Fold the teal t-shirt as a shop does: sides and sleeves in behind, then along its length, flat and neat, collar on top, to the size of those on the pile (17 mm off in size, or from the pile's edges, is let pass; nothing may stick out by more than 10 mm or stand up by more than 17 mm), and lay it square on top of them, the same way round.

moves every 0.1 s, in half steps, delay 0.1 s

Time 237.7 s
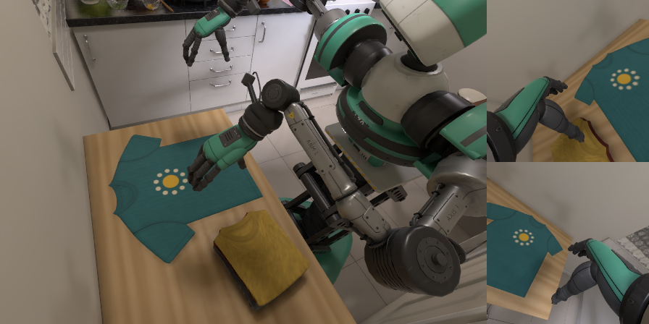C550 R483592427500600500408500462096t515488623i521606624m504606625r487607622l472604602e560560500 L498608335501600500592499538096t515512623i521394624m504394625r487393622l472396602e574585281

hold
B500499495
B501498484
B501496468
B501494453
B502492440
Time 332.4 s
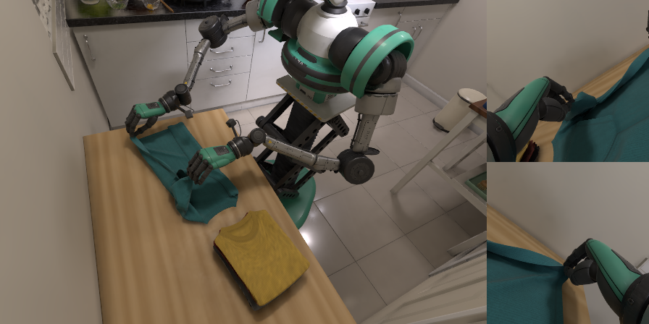C550 R421659408451579464437439453000t512547621i517559626m504556626r488550622l473551610e480610517 L478651363448580469568560541000t515448620i524444626m504452622r488451622l473449609e604639373

R498498500503500495500 L479484477506498491500
R498500500503500495500 L479484477506498491500
R498500498503500495500 L479486477506496491500
R497498497505500495500 L477488476506496491500
R497500497506500493500 L477492474506498491500e465482484
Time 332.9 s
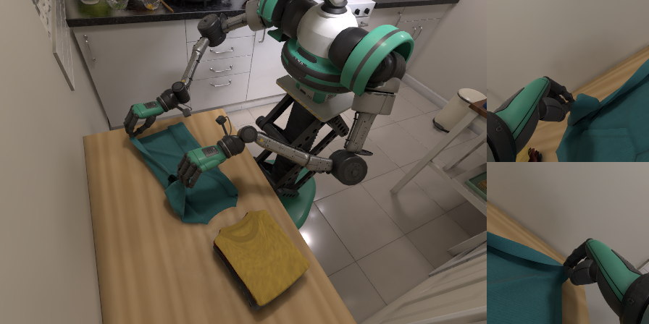C550 R420659408455582466434443451000t512547621i517559626m504556626r488550622l473551610e479608516 L473647357456585472572552546000t515448620i524444626m504452622r488451622l473449609e595636370

R497500497506500493500 L475494474506498491500e465480484
R497500495506500491500 L475496474506496491500
R495502497506500491500 L473502474508496490500
R495502497506500491500 L472506471508496490500
R495504495508500490500 L470508469506498491500
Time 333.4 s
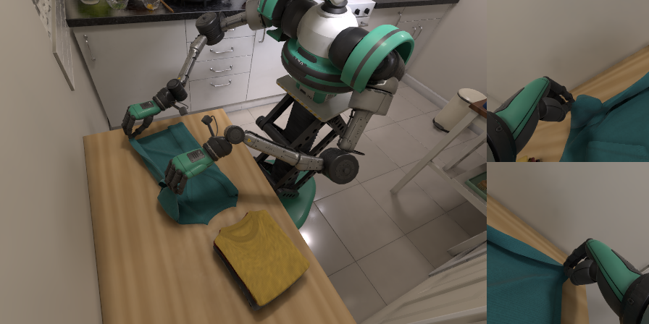C550 R419659407461587471430451448000t512547621i517559626m504556626r488550622l473551610e477605514 L466647350465591477575542551000t515448620i524444626m504452622r488451622l473449609e585632367

R494502492508500490500 L472510471506498491500
R494502492508500490500 L472512471506496491500
R495504495508498490500 L472514471506496491500
R495504495509498488500 L472518471506498491500
R493504494507500487500 L473520474506498491500
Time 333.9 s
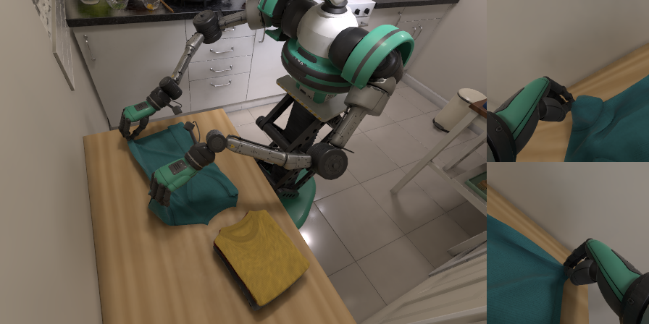C550 R418661406469593478426462445000t512547621i517559626m504556626r488550622l473551610e475602510 L458650342474595481577532555000t515448620i524443626m504452622r488451622l473449609e574627367

R493504494507500489500 L475520476506498493500
R495506495508500492500 L477520476506498493500
R495502495508500492500 L480520481506498493500
R495504497506500491500 L481518483505498495500
R497502497506500493500 L483518486503498495500
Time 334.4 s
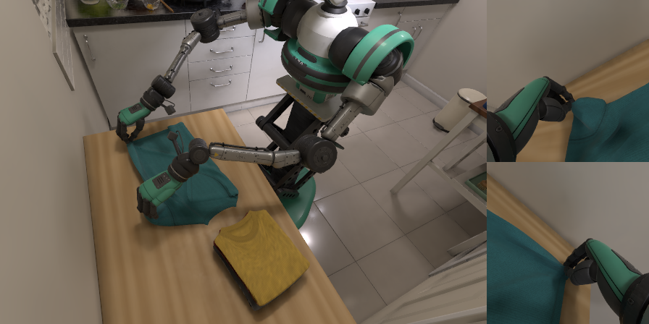C550 R417662405479596484423474442000t512547621i517559626m504556626r488550622l473551610e473599505 L452656336482597486578523558000t515448620i524443626m504451623r488451622l473449609e565621368

R499504496506500493500 L485518486503498495500
R497504497504500493500 L488518489503500497500
R497504497503500495500 L490518492503500497500
R497502497505500495500 L492518492503500497500
R498504498 L491516494503500497500
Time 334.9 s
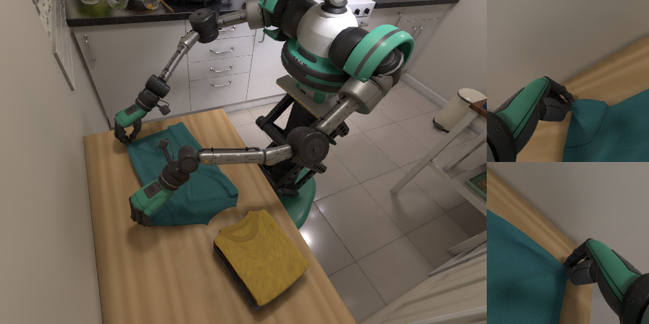C550 R416664404485598488421481442000t512547621i517559626m504556626r488550622l473551610e473598501 L448662333486598490579517559000t515448620i524443626m504451623r488451622l473449609e558616370

R498504500503500497500 L491518494503502497500
R498504498503500495500 L493516494t504482490
L495510495500500498500t503490495i496513495m501500500r500497500l499497500
L495504495t501504501i496506497m500496501r500494500l500495500
L495498497t500520504i497495499m500488502r500488501l500489500
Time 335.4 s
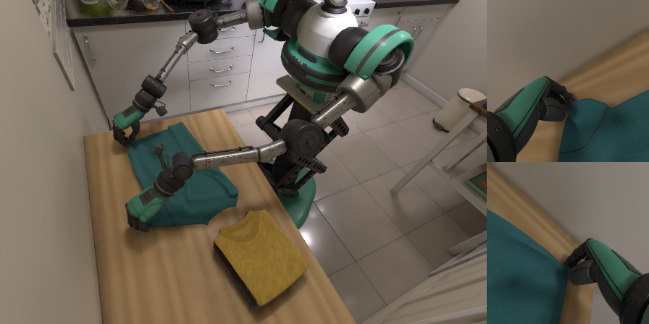C550 R415665403489599491420486441000t512547621i517559626m504556626r488550622l473551610e473598498 L446666331489599492580514559000t515448620i524443626m504451623r488450622l473449609e553612372

Lt501517505i498500499m500493502r500494500l500495500
L498498498t501525506i498495500m500490503r500492500l500492500
L498496498t500510502i499497500m500495501r500496499
L498492500t500509500i500492500m500491500r500491500l500490500
L500490500t500499499i500499500m500497500r500498500l500497500
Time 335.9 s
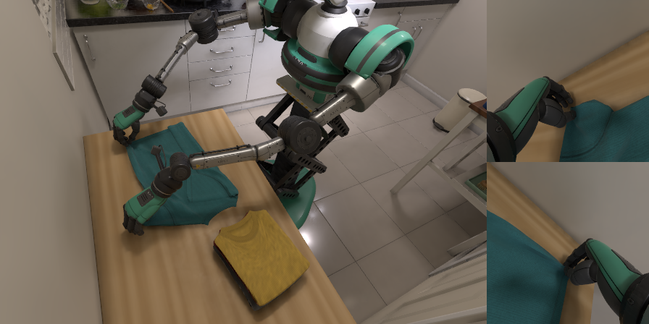C550 R415665403489599491420486441000t512547621i517559626m504556626r488550622l473551610e473598499 L445666330489599492579514559017t515470625i520438625m504440625r488438622l473437609e551609373

L502484500t500504499i501495500m500494500r500494500l500494500
L505478503t500504500i500495500m500495500r500495500l500495500
R502500500 L509472506502500498500m500495500
L514470509m500498500
L525470506503504495500
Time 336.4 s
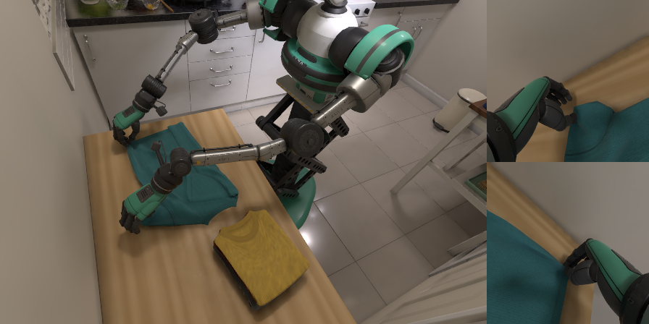C550 R415665403489599491420486441000t512547621i517559626m504556626r488550622l473551610e473598499 L446661331489599492579513559030t515476624i521431625m504431625r488430622l472428610e553611371

L539478500506508493500r500501500l500501500
L548490494506512491500i500501500
L553502493507514489500
L556510498507514489500t500499500e543514473
L552514504506514491500
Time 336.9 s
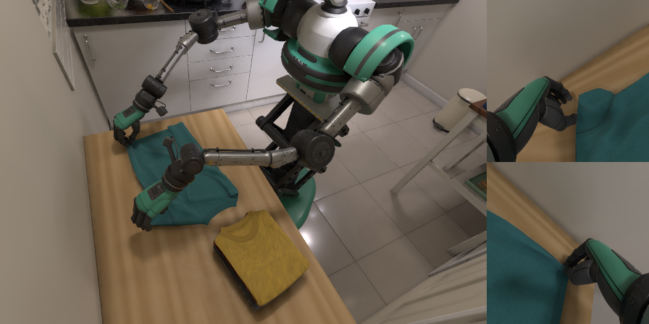C550 R416665403489599491420486441000t512547621i517559626m504556626r488550622l473551610e473598499 L456657331496600497584505553031t515476624i521431625m504430625r488430622l472428610e562616365

L534510504
hold
L502500500500500498500
hold
hold
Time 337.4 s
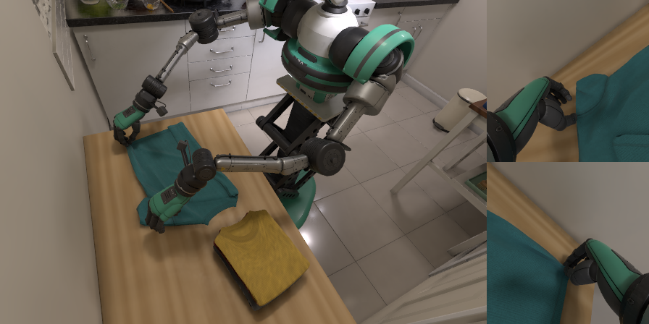C550 R416665403489599491420486441000t512547621i517559626m504556626r488550622l473551610e473598499 L464659332500600500588501548030t515475624i521431625m504430625r488430622l472428610e568618362

L500504502502504500500
L498512502502508500500
L498518502500510498500
L498520502500512498500
L497520503500514500500
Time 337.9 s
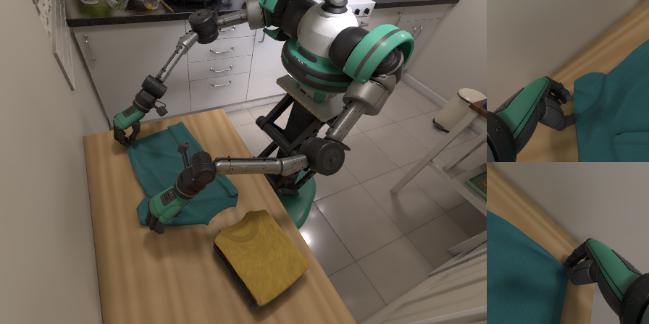C550 R416665403489599491420486441000t512547621i517559626m504556626r488550622l473551610e473598499 L464661332501600500590499544030t515475624i521431625m504430625r488430622l472428610e568618362

L498522502500512500500
L498520502500510500500
L498514502500510500500
L500508502
hold
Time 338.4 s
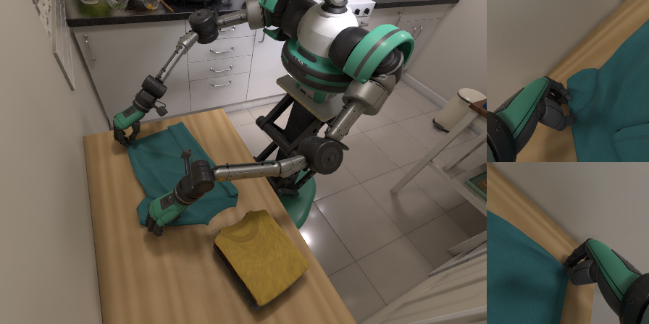C550 R416665403489599491420486441000t512547621i517559626m504556626r488550622l473551610e473598499 L463667332501600501594499534030t515475624i521431625m504430625r488430622l472428610e567618363

hold
hold
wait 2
L500502500
L500504500
L500504500
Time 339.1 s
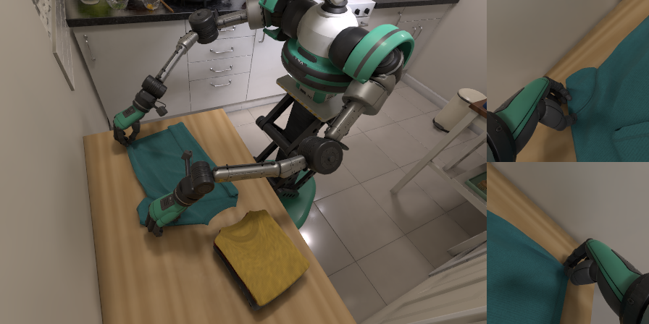C550 R416665403489599491420486441000t512547621i517559626m504556626r488550622l473551610e473598499 L463667332501600501594499533030t515475624i521431625m504430625r488430622l472428610e567618363

L502504500
L502506500
L500506500
L500506500
hold
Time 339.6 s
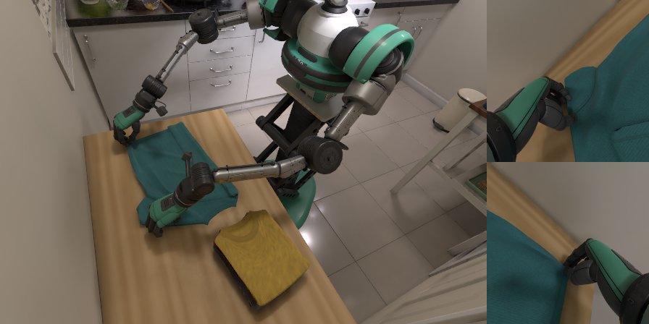C550 R416665403489599491420486441000t512547621i517559626m504556626r488550622l473551610e473598499 L463668332501600500594499533030t515475624i521432625m504430625r488430622l472428610e567618363

L502506500i501499501
hold
hold
Lt500501500i500498500
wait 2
Lt500499500i500500501m500502500r500501500l500501500
L502508500t500493499i500503500r500505500l500505500
L503508503t501484496i500508498m500504499r500505500
L505508503t502474492i500514496m500507498r500505500l500505500
L506506501t503474490i499515495m501508497r500503500
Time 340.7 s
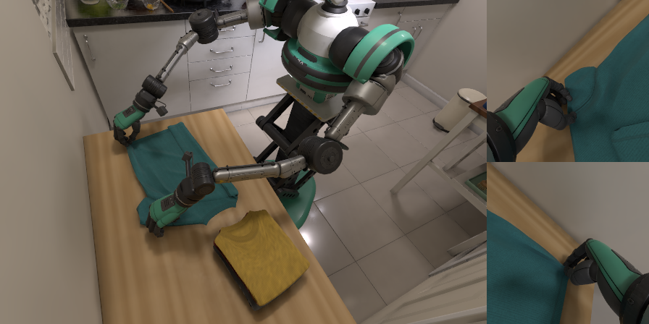C550 R416665403489599491420486441000t512547621i517559626m504556626r488550622l473551610e473598499 L463669333500600500594500533021t515469623i521434625m504433625r488434622l472432610e567618364

L506504499500500498500t502484493i499510497m501506498r500503500l500503500
L506504501t501490496m500504500r500504500l500504500
L506504501i500508498
L506506501i500510498m500503500r500503500l500503500
L506506501t501490497r500503500l500503500
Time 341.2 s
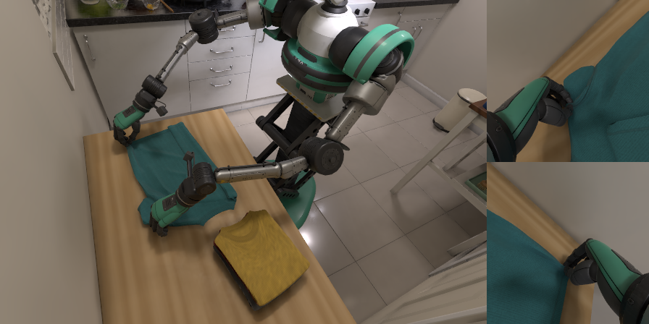C550 R416665403489599491420486441000t512547621i517559626m504556626r488550622l473551610e473598499 L464669333501600500594499533000t516455619i520440623m504440623r488440622l472438610e568619363

L506506501t502488495i500512497m500504499
L510508502t503482492i499515495m500506499r500503500l501502500
L511508505t503480490i499516494m500506498l501502500
Li499517494m500506498r500502500l500502500
Lt503479489i499518493r500502500l500503500
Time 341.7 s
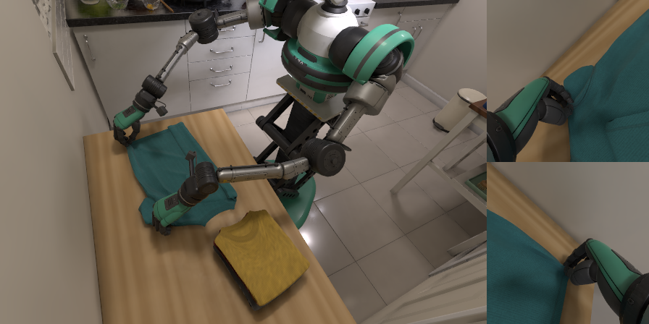C550 R416665403489599491420486441000t512547621i517559626m504556626r488550622l473551610e473598499 L465669334500600500594500533000t516455620i521441625m504443624r488444622l473442610e570620363

Lm501506498r500502500
Lt503478489i498518493r500502500
L504508499
Li499519493l500501500
Lt504477488m500507497r500501500
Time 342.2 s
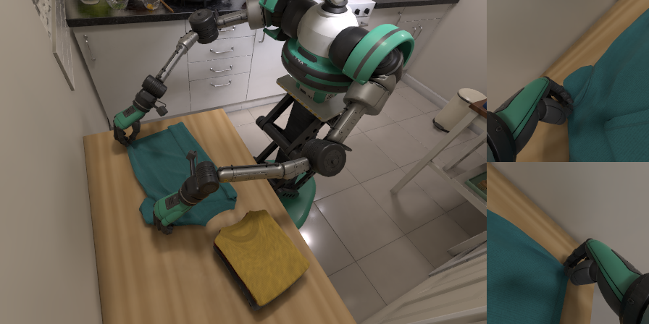C550 R416665404489599491420486441000t512547621i517559626m504556626r488550622l473551610e473598499 L465668334500600501594500533000t515455621i520441625m505444624r488447622l473445610e570620363

Li500520492
Lr500501500l500501500
L504504499500498500500
R498498500500500502500 L504500501500498502500
R500494500499500504500 L504494501497496503500
R502494500497500503500 L504488501497496505500
R502494500497500503500 L503484503496496507500
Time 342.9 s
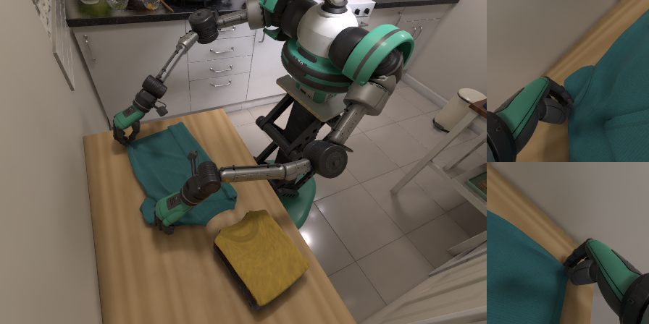C550 R415664403488599491421485441000t512547621i517559626m504556626r488550622l473551610e473598499 L466668334499600500594501535000t516455621i521441626m504445624r488448622l472446610e572621363

R503492503497500503500 L505482503496494509500
R505490505497500505500 L507484504496494509500
R505490505494500507500 L509484504493494511500
R507488506494500509500 L510486508493492511500
R508486508494500509500 L512486509495492513500
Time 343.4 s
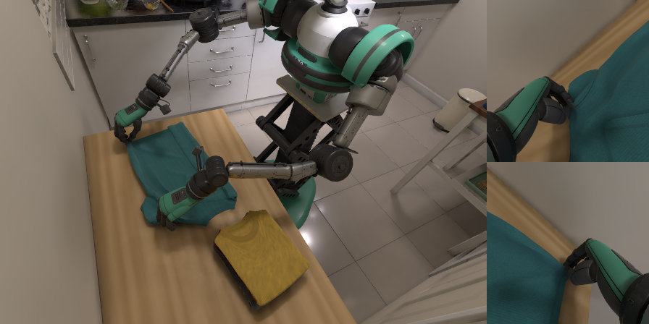C550 R416662404483598488422479442000t512547621i517559626m504556626r488550622l473551610e473598502 L467664334490599495592511539000t516455621i521441626m504445624r488448622l472446610e577625363

R508488508492500508500 L512486509495492513500
R508488508492500508500e501500521 L512486509493492513500
R508488508494500509500e501498521 L514488509493492513500
R510488508494500509500 L514490511493492511500
R512492511494500509500 L514492511493492511500r500501500
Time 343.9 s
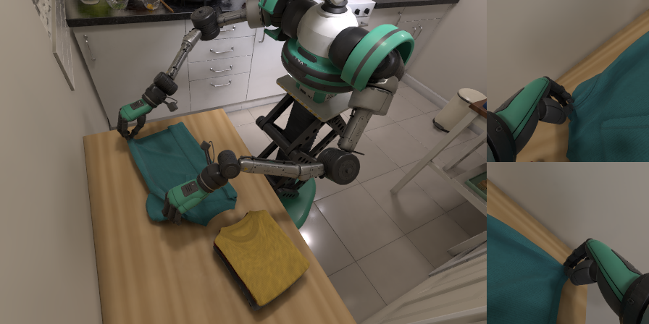C550 R418659405475595481424469443000t512547621i517559626m504556626r488550622l473551610e474598508 L470660336479597489586524545000t516454621i521441626m504445624r488448622l472446610e585630364

R512492509494500509500 L512492511493494511500
R510494508494500507500 L514494509493494511500
R510494508494500507500 L514494509494494509500
R512494511494500507500 L514496509494494509500m500507497
R512494511494500507500 L512494509494494509500
